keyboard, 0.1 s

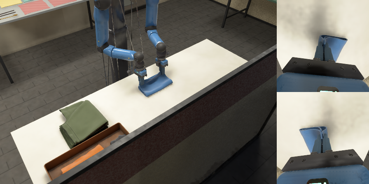R 21 1186 1337, 9 99 -11, -60 15 79, 7. L 185 1188 1465, 9 99 -11, 60 -14 -79, 7. Base. Camera 1246, 0 69 72, 100 0 0

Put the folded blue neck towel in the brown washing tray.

R> d4 r12 s5 k1 x3 L> d4 r12 s5 x2
